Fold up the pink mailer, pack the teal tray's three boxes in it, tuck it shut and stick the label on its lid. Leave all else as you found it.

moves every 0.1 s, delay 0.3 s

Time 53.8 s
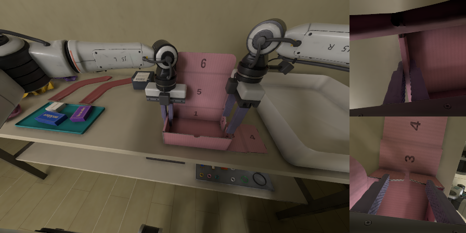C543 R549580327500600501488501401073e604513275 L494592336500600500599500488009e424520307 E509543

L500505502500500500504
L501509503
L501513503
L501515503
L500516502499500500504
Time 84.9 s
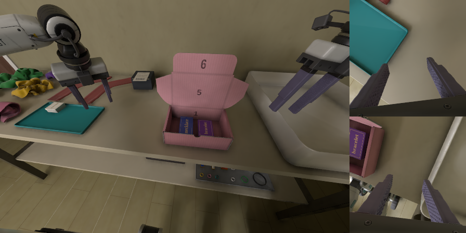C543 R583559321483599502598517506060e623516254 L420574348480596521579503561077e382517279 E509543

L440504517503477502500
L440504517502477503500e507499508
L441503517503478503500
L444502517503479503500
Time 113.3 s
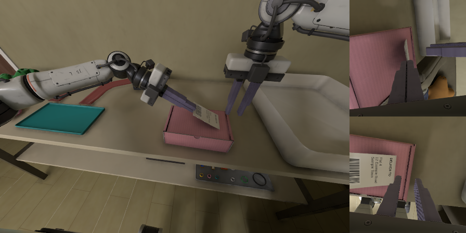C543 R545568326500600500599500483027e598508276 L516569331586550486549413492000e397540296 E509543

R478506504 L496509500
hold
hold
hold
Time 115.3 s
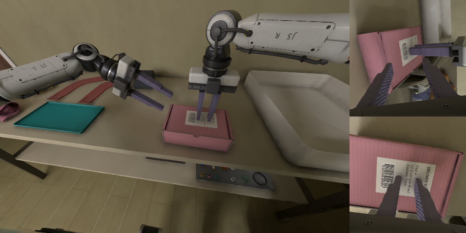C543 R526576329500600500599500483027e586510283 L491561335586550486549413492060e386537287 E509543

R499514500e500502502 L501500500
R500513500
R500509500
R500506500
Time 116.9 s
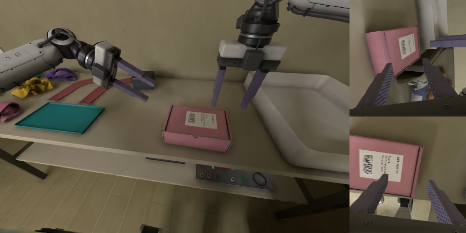C543 R548558326500600501599500483080e602504272 L480554337586550486549413491060e383535284 E509543

hold
hold
hold
hold
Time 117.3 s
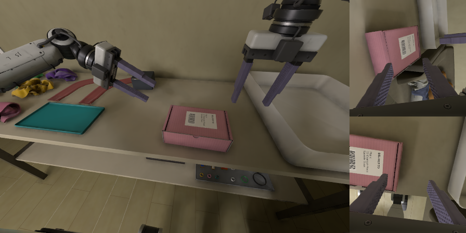C543 R557554324500600500599500483080e605504269 L480554337585550486549413492060e383535284 E509543

hold
hold
hold
hold
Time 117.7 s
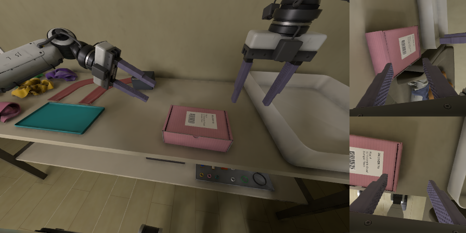C543 R557554324500600500599500483080e605504269 L480554337585550486549413492060e383535284 E509543

hold
hold
hold
hold
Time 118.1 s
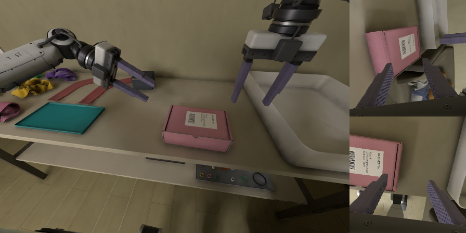C543 R557554324500600500599500483080e605504269 L480554337585550486549413491060e383535284 E509543

done
